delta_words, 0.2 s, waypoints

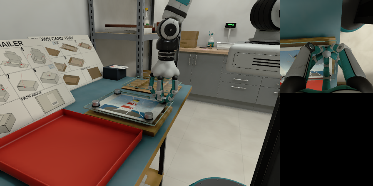R 98 253 645, 0 100 -1, 13 -1 -99, 21, tips 0 -18 145, 17 -6 146, 12 15 146, -10 15 145, -17 -5 144. Base. Camera 315, 1 34 94, 100 -3 0

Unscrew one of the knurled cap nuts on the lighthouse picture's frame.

R up 2 ccw 26 close 15t500507497i488504493m495488494r507492494l510503495 B500500500
